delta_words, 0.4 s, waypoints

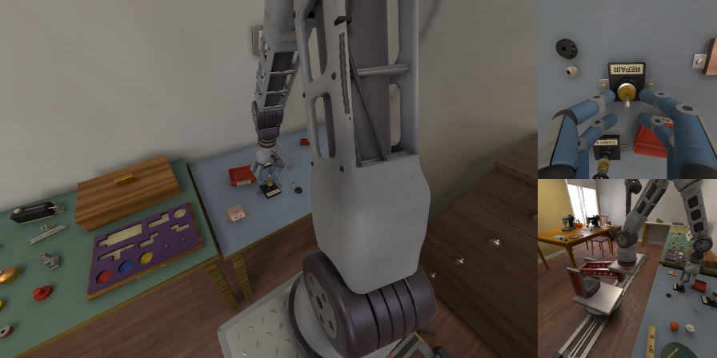R -6 489 504, 0 100 0, -87 0 -50, 31, tips 18 -23 146, 18 23 146, -18 22 146, -18 -22 146. Base. Head -31 45. Camera 549, 0 71 71, 100 0 0

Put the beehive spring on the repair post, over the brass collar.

R right 6 up 57 away 1 close 1t500500501i500500501m500501500r500500500 B500500500 E500499
